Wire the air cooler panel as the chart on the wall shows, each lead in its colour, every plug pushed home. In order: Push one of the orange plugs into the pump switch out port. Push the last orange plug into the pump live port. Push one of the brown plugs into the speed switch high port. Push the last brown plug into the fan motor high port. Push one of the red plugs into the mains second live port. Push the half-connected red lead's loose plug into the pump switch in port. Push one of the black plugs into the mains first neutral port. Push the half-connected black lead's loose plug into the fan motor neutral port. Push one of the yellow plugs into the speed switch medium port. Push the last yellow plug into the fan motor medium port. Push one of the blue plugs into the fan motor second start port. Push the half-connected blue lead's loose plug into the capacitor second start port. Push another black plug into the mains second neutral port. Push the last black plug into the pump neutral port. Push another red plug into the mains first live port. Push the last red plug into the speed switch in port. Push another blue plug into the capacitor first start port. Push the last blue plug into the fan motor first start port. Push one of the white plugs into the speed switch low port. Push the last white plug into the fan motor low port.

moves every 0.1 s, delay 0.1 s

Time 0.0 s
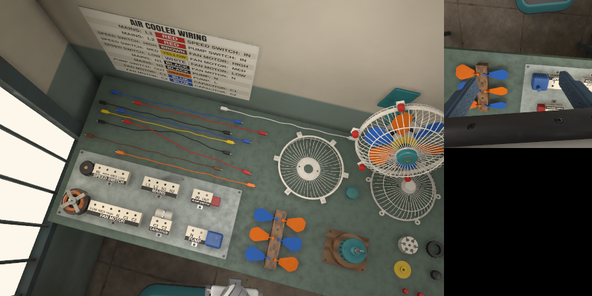C574 R506750222500600499400500506110e450661155

hold
B504500500
B513500500
B522500500
B524500500
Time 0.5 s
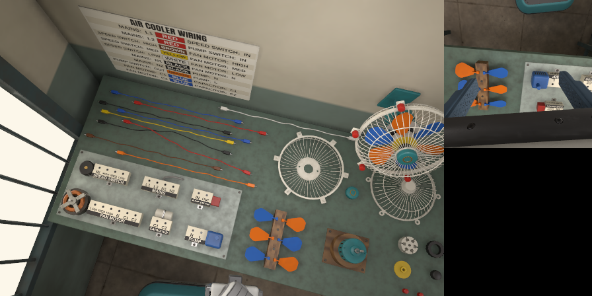C574 R507750225500600500400500506110e450661157

B518500500
B509500496
B506500482
B507500463
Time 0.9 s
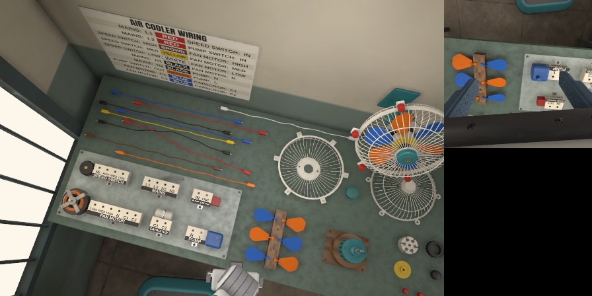C574 R507750231500600499400500506110e451661164

R501501501 B510500444
B511500436
B510500438
R501500500 B506500453
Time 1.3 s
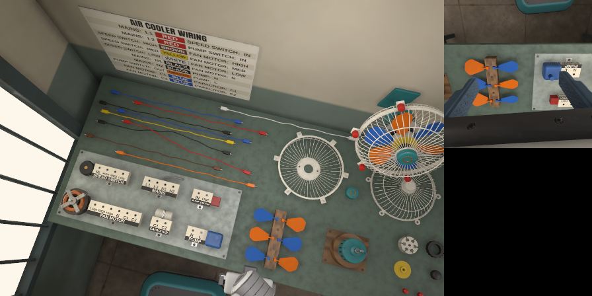C574 R516750228500600499401500516110e453661167

hold
R499499499
hold
hold
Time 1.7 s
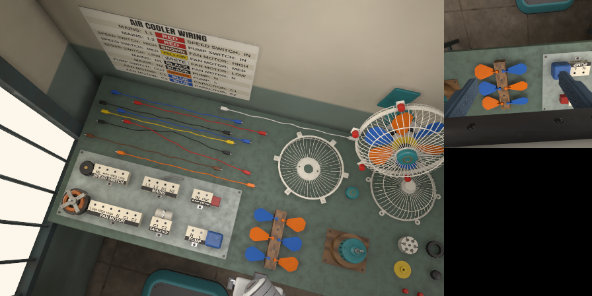C574 R520750225500600499402500521110e454661168

hold
hold
R499502509497493499460 B500500500
R499505520493486497460
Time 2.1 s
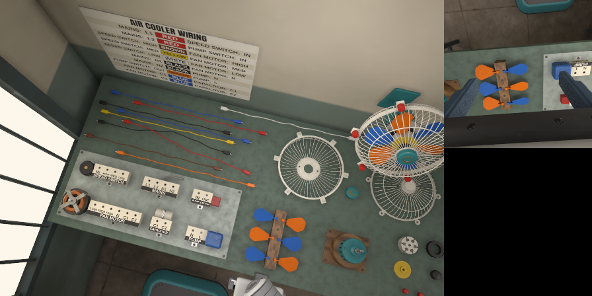C574 R521750225500600499402500521110e454661168

R499507527491482496460
R499506527492482496460
R498506526492482496460
R498506526492482496460
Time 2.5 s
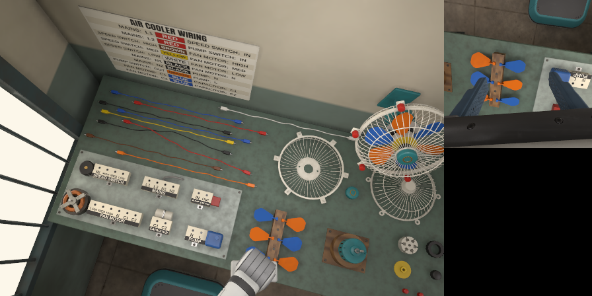C574 R520752235507599488400506496079e459662175

R498507527491482495460
R498506528491482495460
R498507528492482495466
R498507528492483494500
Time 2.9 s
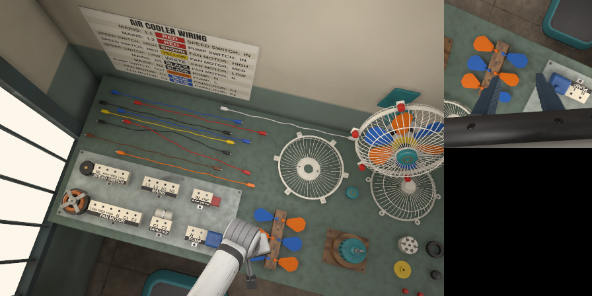C574 R519755246518596479405511470043e463664184

R499507528492483494500
R498507529491483494500
R498507530491483493500
R498507531491483493500
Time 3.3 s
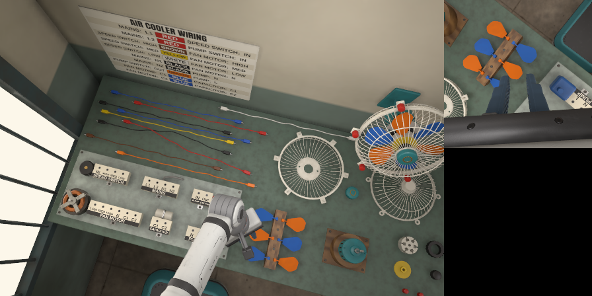C574 R518758258531591474416513447022e464667195

R498507531491483493500
R499508531491484493500
R498508532491484492500
R498508532492484492500
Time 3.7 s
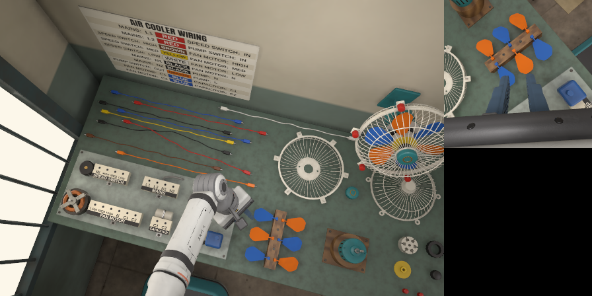C574 R518760269545585471430513429022e464671206

R498508533491483491500
R498508533491484491500
R498508535491484490500
R498508535491485490500
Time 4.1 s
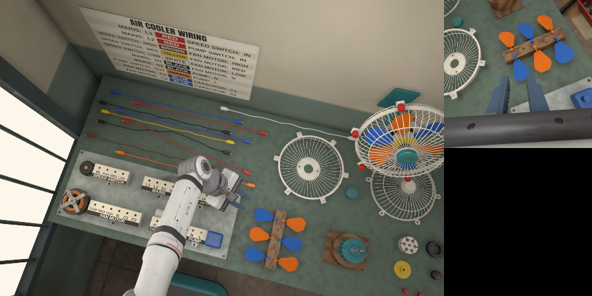C574 R517763283561575474450510414022e462677218

R498509536491485490500
R498509536491485490500
R499509536492486490500
R499507533493487490500
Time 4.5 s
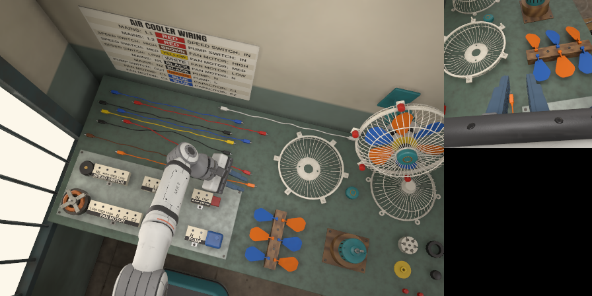C574 R515767299577560480473503404022e459686229

R499505521495492493500
hold
hold
hold
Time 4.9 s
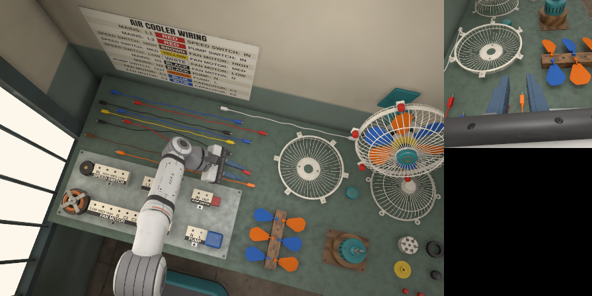C574 R515769307584553485482500402022e457692236

hold
hold
R500501500
R500506500e500505499
R500513500e500513499
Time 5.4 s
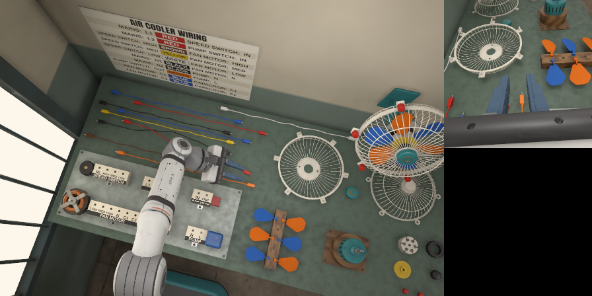C574 R515769306584553485482500402022e457691236

R500520500e500520499
R500525500e500523500
R500527500e500523501
R500525500e500522500
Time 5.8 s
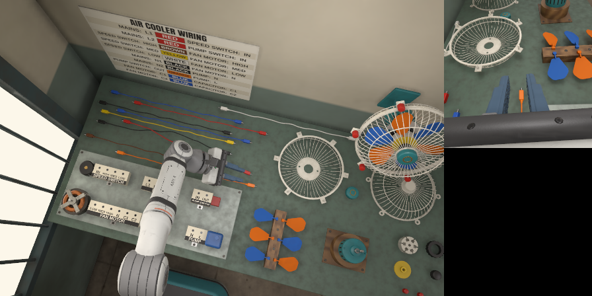C574 R515778306583553485482500402022e457699236

R500521500e500521499
R500520499e500521499
R500521500e500520499
R500520500e500520499
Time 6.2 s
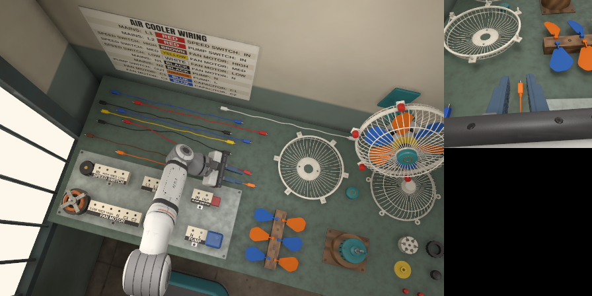C574 R515788306584553485482500402022e457708236

R500519500e500520499
R500520500e500520499
R500520500e500520499
R500520500e500520499
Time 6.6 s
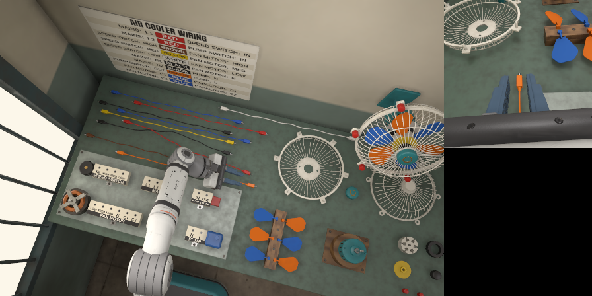C574 R515796306584553485482500402022e457716236

R500520500e500520499
R500518500e500519498
R500513500e500516497
Re500509497
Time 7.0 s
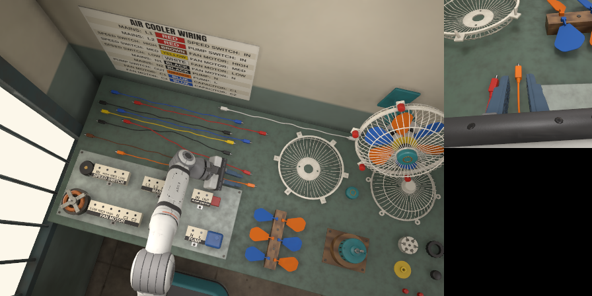C574 R515803307584553485482500402022e457724236

hold
hold
hold
hold
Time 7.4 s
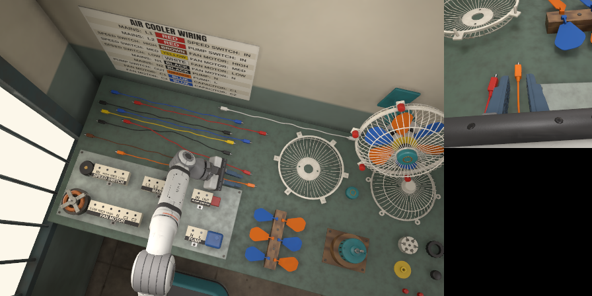C574 R515804306584553485482500402022e457727236

R510505497500501500500
R520510496501502500500
R524514495501503500500
R520513496500503500500
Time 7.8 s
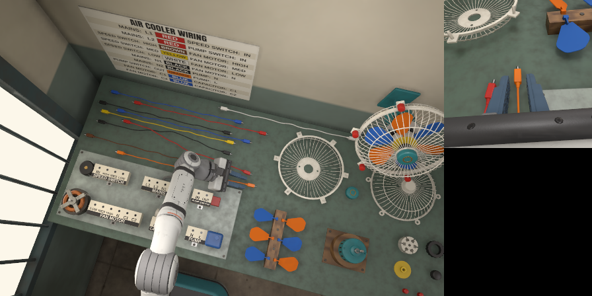C574 R520807306583553484480500402022e459728236

R514512497
R510511498
R505509499
R502508499
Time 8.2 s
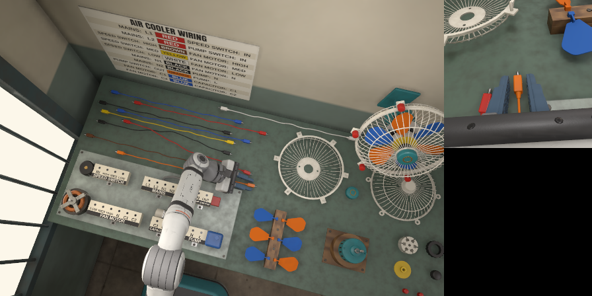C574 R526812305583553481478500402022e463730238

R500506500
hold
R500504500500500501478
hold
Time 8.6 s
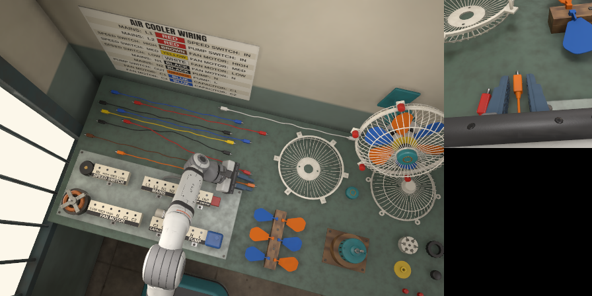C574 R526812305583552482478500402022e463731239

hold
hold
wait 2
R500491502502500501500
R500478502505501502500
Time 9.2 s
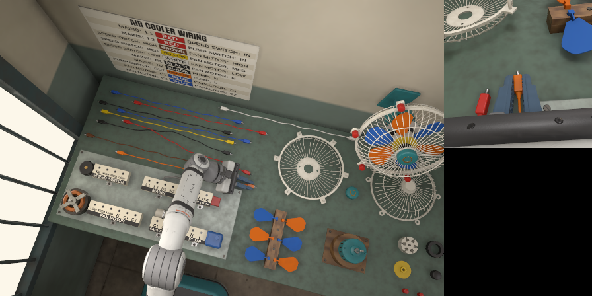C574 R526812304583553481478500402011e463731239

R500471500510504504500
R500474499515506506500
R499478499517507507500
R496479499518507507500
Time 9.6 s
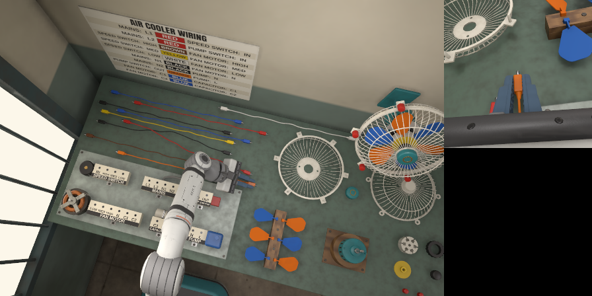C574 R526804304579559484473511404011e463725233

R494479497518506508500
R493480497517506508500
R491480496517507508500
R490480496517507508500
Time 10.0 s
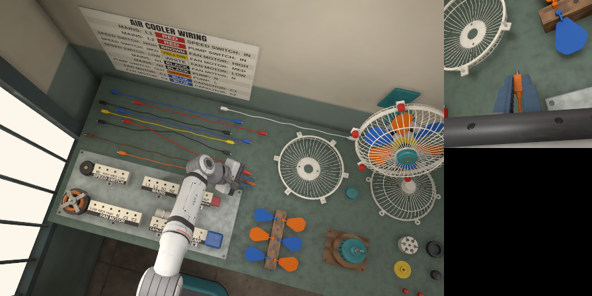C574 R524795304571570494463530412011e463717224

R490480496517507509500
R490480496517507509500
R489481495517508509500
R487482494517508509500
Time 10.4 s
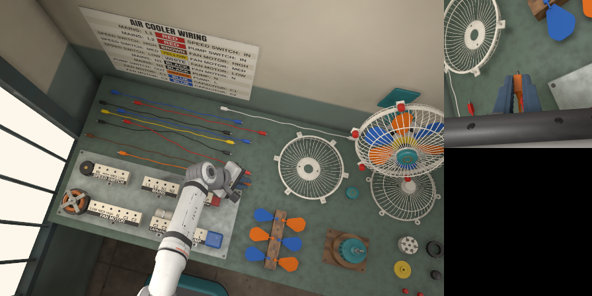C574 R520788302563578503451543424011e462710214

R485483494516507509500
R482486493516507510500
R480489492515508511500
R478492491515508512500
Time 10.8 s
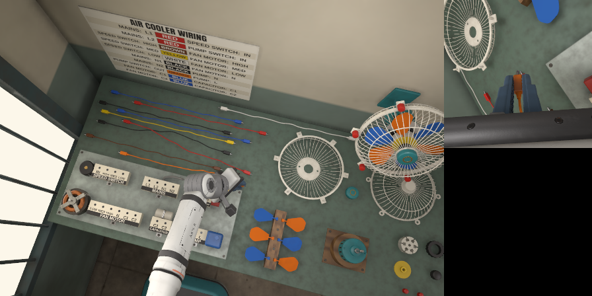C574 R514781299552584518436552443011e460705203

R477495491514508512500
R476498490513509512500
R476499490513509513500
R476500491513509513500
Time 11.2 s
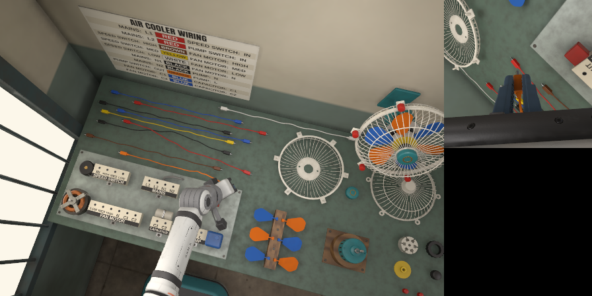C574 R504779295541587529422549462011e457701193

R476500490512510513500
R476500490512510513500
R476500490512510513500
R476500490511510514500
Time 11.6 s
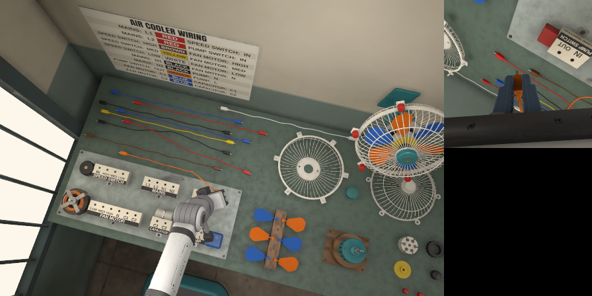C574 R495779291529587540410539482011e454698183

R476502491510510514500
R479506492509511514500
R487514495508513514500
R496520499506514513500
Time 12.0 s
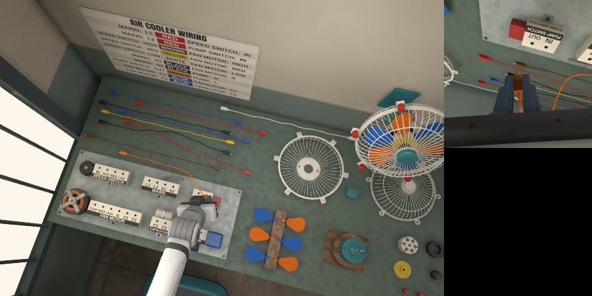C574 R485780287519585549402522500011e452697175

R501525501504514513500
R501525501503513512500
R500526500502509508500
R500526501
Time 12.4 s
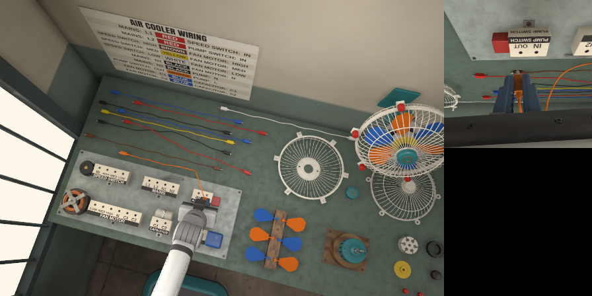C574 R484789287514585551402503521011e453697178

R500517501
hold
hold
hold
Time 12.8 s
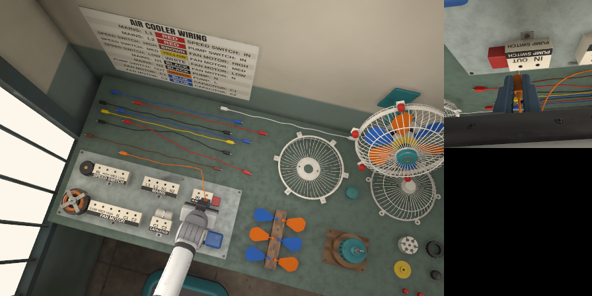C574 R484796287513585551403500524011e454698182

hold
R498509501
R497518502
R498518506
R501509508
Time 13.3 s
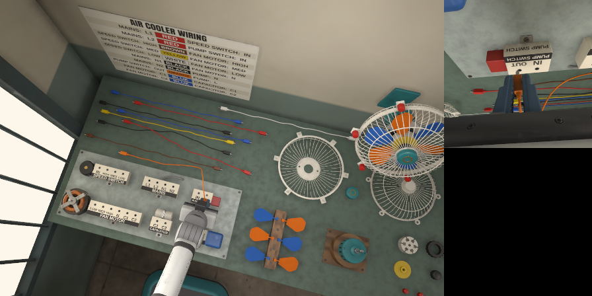C574 R484799288513585551403500524011e455698184

R503502510
R503501511
R502502509
R501503506
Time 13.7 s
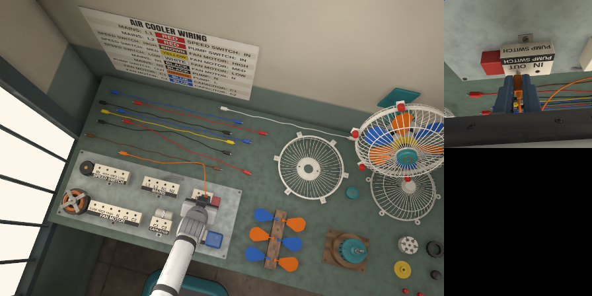C574 R484802292513585551403500524011e456699188

R501505502501500500500
R501509501
R500513500
R500515500
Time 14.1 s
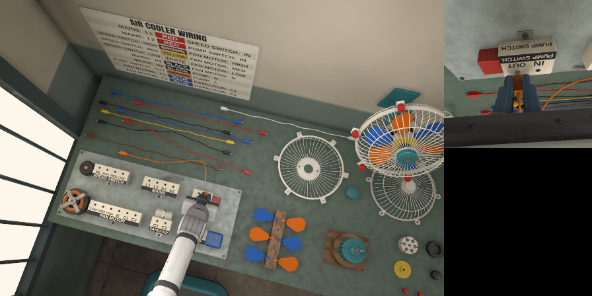C574 R485803293513584552403500524011e457700190

R500515500
hold
hold
R500506500
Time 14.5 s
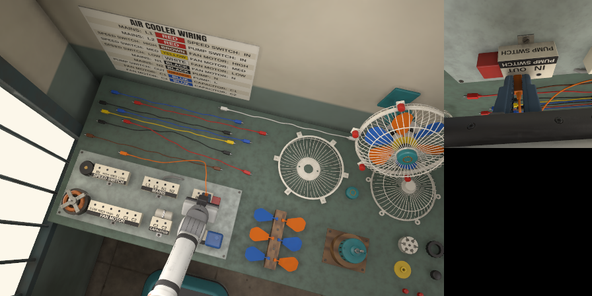C574 R485805293513584553403500524011e457700191

R500502499
R500500499498500500500
R500499499
hold
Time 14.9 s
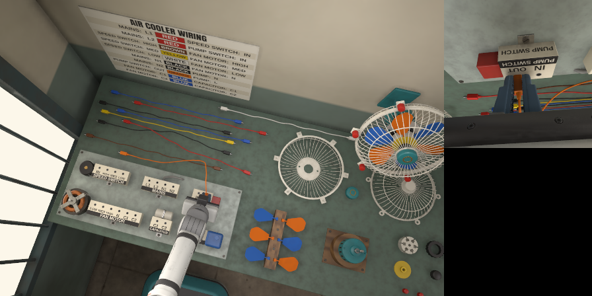C574 R485805293513584552403500524011e457700191

hold
R500499499500500500510
R500499499500500500507
hold
hold
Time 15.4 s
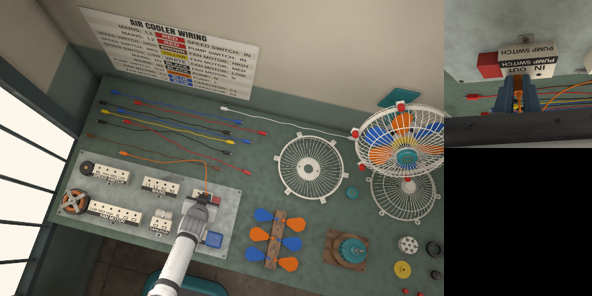C574 R485805293513584552403500524011e457700191

hold
hold
R499492496500500500504
R497479489
R496468485501502502500
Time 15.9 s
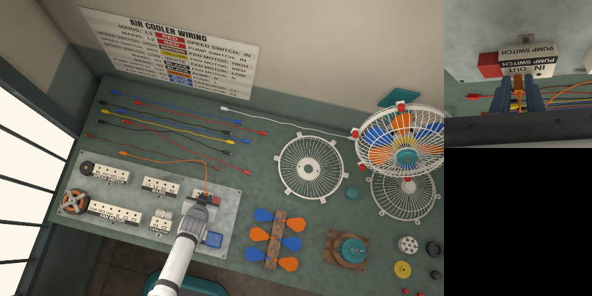C574 R485804293513585552403501524018e456700190

R496464486502506505500
R498465492503511509500
R499467496505513511500
R497470501505513513500
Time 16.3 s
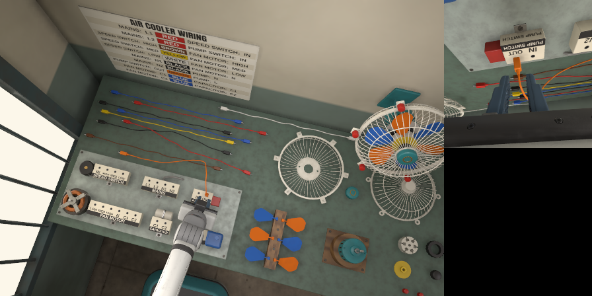C574 R483790287512584553405494531022e453697178

R492474506504512514500
R484482511502511515500
R476491516501510516500
R471498520499509518500
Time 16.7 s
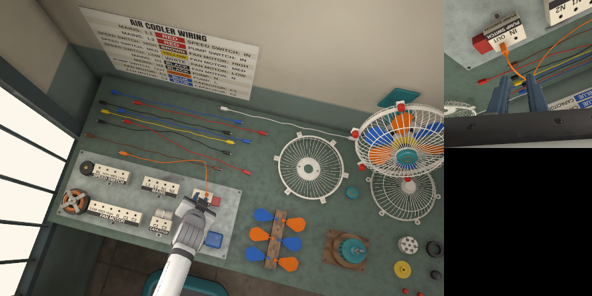C574 R480780289505583556415474546022e452697174

R470500521498508518500
R470500521497507518500
R470500520497507518500
R470501520496507518500
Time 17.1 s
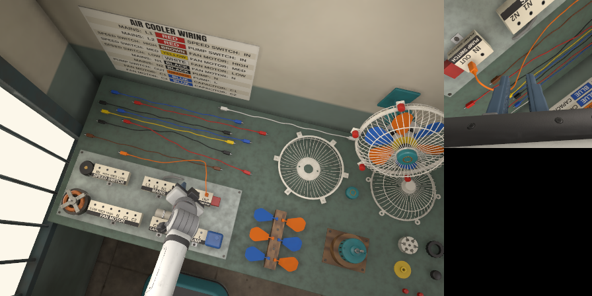C574 R468779297492584553430457557022e453698181

R470500520495507518500
R470500520495507518500
R471500520495507518500
R471500520494507518500
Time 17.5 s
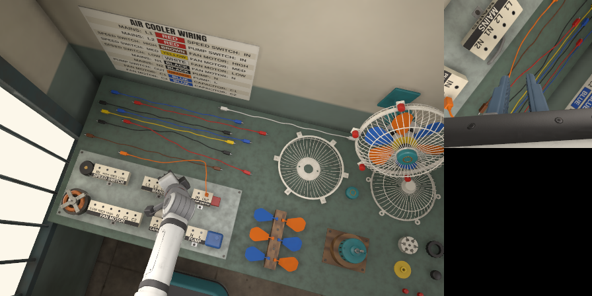C574 R456779305476584549449446567022e454700190

R471499520494506517500
R470500520493506517500
R470500520493506517500
R471500520492506518500
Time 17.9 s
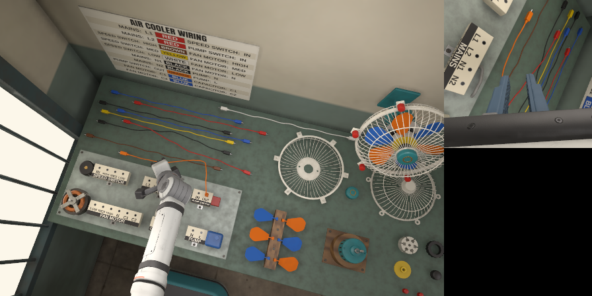C574 R445779312462581545467443575022e454703200

R471500520492505518500
R471502519492505517500
R472506518491505516500
R475512516489505516500
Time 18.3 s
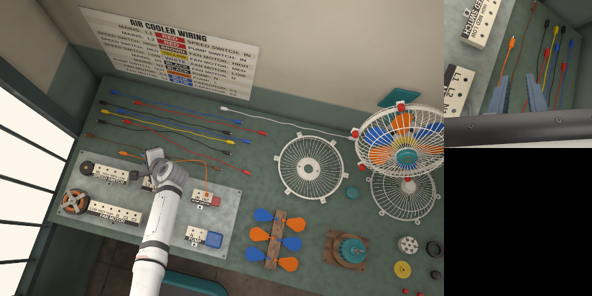C574 R432780321445574538489448585022e454708211

R479517515488505515500
R483521512488505514500
R486522509487505514500
R488524508487505514500
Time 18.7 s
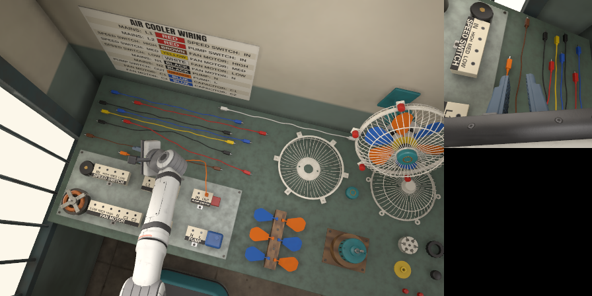C574 R422786327433568531505463593022e454715222

R490525507486505513500
R490525506486505513500
R490525504486505513500
R491525504488505511500
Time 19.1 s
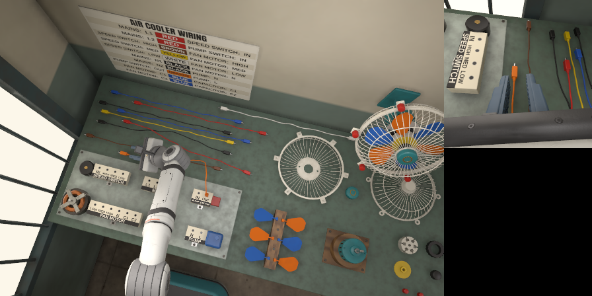C574 R418796330423560523516484597022e455723232

R492524503491504508500
R494519501495502505500
hold
R500502500499500500500
